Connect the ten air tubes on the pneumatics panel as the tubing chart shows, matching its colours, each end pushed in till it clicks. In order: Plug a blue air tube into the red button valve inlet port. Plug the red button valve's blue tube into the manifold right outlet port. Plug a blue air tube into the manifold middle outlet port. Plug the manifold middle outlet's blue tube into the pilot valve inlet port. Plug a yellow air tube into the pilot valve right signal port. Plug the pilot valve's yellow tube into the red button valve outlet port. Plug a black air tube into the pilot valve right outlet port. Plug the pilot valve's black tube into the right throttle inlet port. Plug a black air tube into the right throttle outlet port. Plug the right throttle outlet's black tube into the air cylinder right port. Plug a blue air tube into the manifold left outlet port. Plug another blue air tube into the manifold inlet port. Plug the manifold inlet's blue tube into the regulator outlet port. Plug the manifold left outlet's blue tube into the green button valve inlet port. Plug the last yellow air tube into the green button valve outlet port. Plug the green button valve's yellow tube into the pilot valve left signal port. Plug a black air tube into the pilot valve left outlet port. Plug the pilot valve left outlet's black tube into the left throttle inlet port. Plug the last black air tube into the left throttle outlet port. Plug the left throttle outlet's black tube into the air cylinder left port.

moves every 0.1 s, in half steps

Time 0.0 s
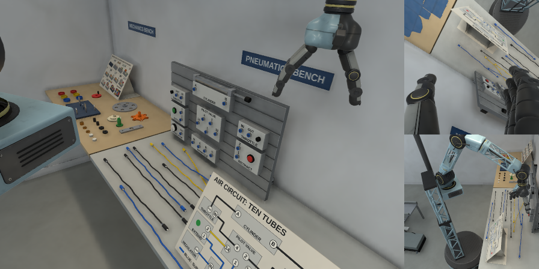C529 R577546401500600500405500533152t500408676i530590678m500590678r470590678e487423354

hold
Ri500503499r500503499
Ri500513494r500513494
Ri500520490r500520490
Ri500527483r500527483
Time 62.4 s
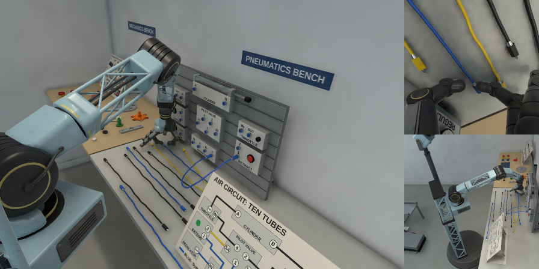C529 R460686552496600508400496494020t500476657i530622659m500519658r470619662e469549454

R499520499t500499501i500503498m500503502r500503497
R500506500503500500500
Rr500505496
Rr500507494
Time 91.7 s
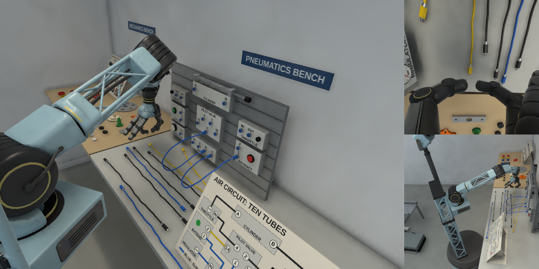C529 R439667553497600498422497438015t500480658i530625657m500518660r470625657e466546455

R503516497
R507536493
R511550485499504501500
R513554482
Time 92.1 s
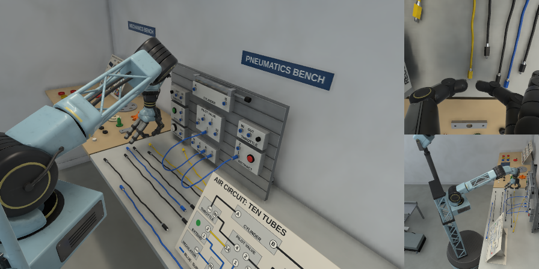C529 R440672552497600498422497438015t500480658i530625657m500518660r470625657e467549455

R513554482501504501500
R512554484501504501500
R508548488
R505538494500502500500
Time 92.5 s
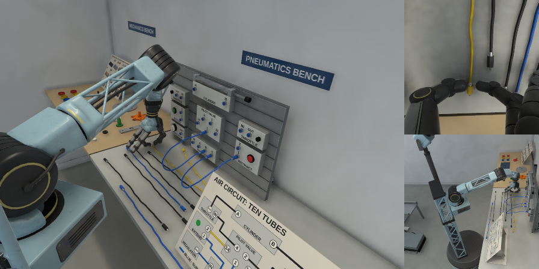C529 R443685549496600498420496440015t500480658i530625657m500518660r470625657e469554456

R503524497
R500514497
R500506500
hold
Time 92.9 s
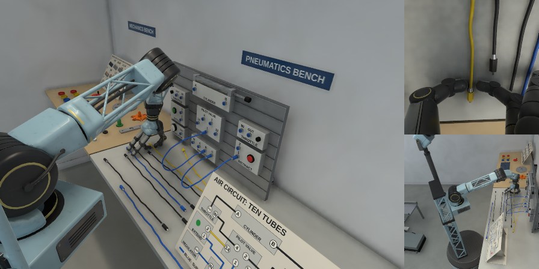C529 R443689548496600498419496441015t500480657i530625657m500518660r470625657e469556456

hold
R500500497
R500498497t500501501m500499501e506500497
R501498499t500504501m500496501e506502497
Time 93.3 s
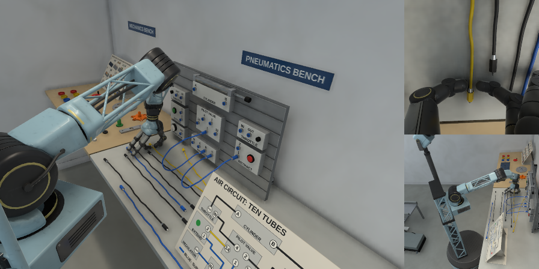C529 R443688548496600498419496441014t500480658i530625657m500518660r470625657e470556456

Rt500505500m500495500e500500500
Rm500494500
Rt500504500m500494500
Rt500503500m500495500
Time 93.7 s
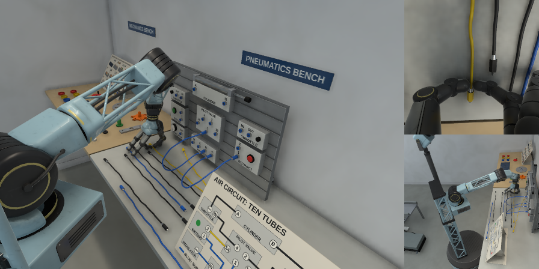C529 R444688548496600498419496441003t500485658i530625657m500512661r470625657e470556456

Rt500504500m500494500
Rt500504500m500494499
Rt500500499m500498498
Rt500507495i500498502m500488492r500497503
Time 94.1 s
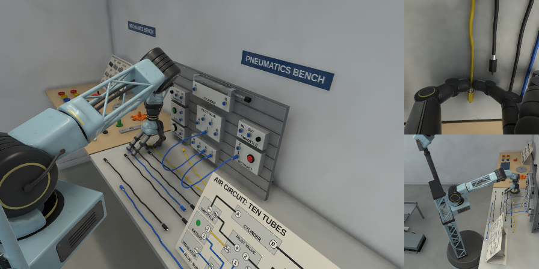C529 R444688548496600498419496441001t500486659i530625657m500510662r470625657e470556456

Rt500513491i500494505m500478485r500493506
Rt500518489i500491508m500472480r500493506
R500496500i500492506r500492506
R500490500i500492506m500476482r500492506
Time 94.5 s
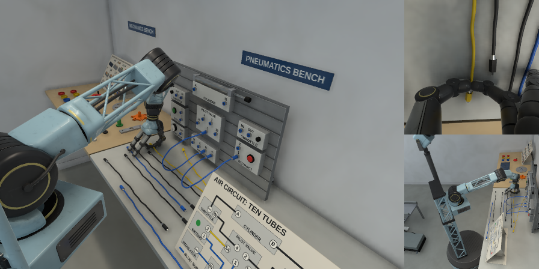C529 R444688548496600498419496441000t500488658i530618663m500506659r470619662e470556456

R500484500t500515490i500492506m500478484r500492506
R500472500t500512493i500492505m500482489r500492505
R500466500t500508495i500492505m500487492r500492505
R500476500i500492505m500488493r500492505
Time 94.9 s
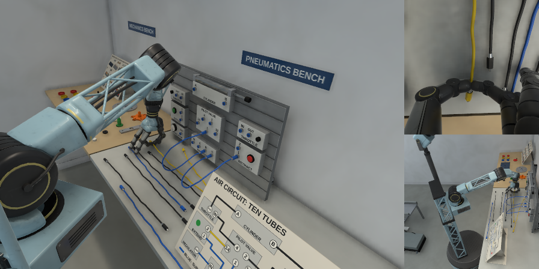C529 R444683548496600498419496441000t500488658i530607670m500506660r470609669e470552455

R500492500t500508495i500492505r500492505
Rm500487492r500492505
Rt500509495r500492504
Ri500499500m500486492
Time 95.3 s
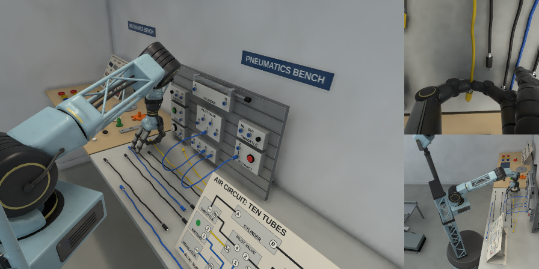C529 R444682548496600498419496441000t500488658i530600675m500507660r470599675e470551455

R500496500t500510494m500485491
R499472501r500497501e503484494
R493442505i500498501m500484490e501468490
R481408509t500511493i500497501e492450488
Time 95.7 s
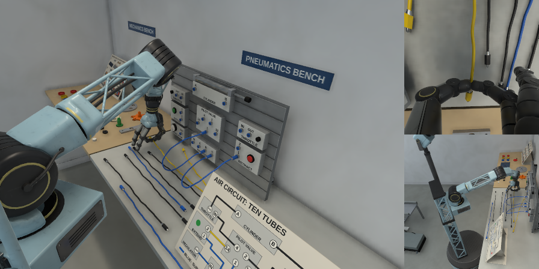C529 R443678548496600498419496441000t500488658i530599674m500506660r470595676e470548454

R468386514m500483489e483440489
R460378520t500512492i500497501m500482488e474442493
R454380523t500514491m500480486e466448496
R452382524t500515490m500477484e463454499
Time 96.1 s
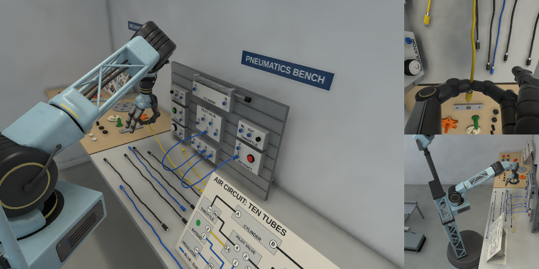C529 R436653552496600498419496441000t500488658i530596676m500506660r470594676e465535451

R450380525t500516489m500475482e460456499
R453380525t500517489e459462501
R453382525499500499500e458468502
R450382525
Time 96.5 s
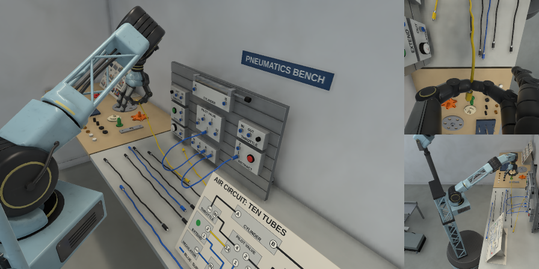C529 R426627557496600498419496441000t500489658i530595676m500506660r470594676e456526451

R450382525
R452382524
R454382521500504500500m500474481
R463380502501516501500
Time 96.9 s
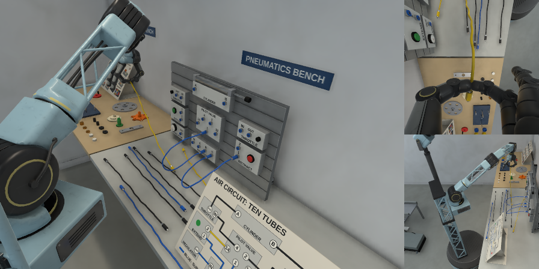C529 R414598562496600498419496442000t500489658i530595676m500506660r470594676e445520452

R476386478504530501500e490442466
R502408450506544503500
R521436430506554505500
R533460416509558505500
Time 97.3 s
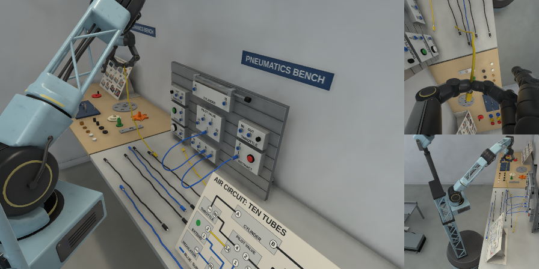C529 R412578553495600504405496469000t500489658i530595676m500506660r470594676e447503440

R537474412509558505500
R541484410507558504500
R545490411509558502500
R550496410507558501500
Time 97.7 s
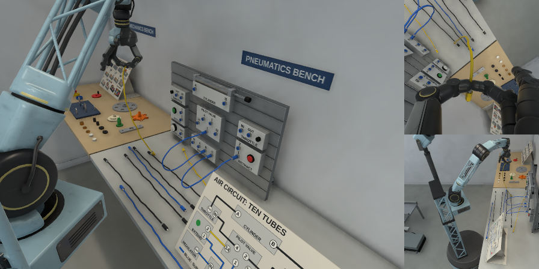C529 R421574534497599514401495513000t500489658i530595676m500506660r470594676e450482415

R564506406507558501500
R579524410507556498500
R590546422504544498500
R592562438503530500500
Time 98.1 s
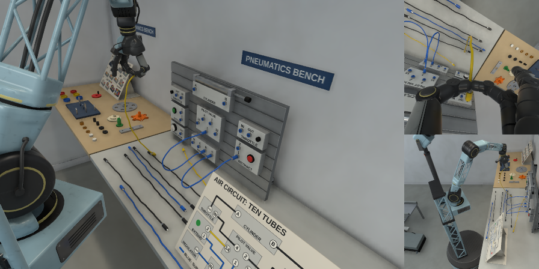C529 R437579515504598520414494550000t500489658i530595676m500506660r470594676e446470396

R596574454501520499500e526500480
R596580463501512499500
R596582466500508500500
R593582466500510500500
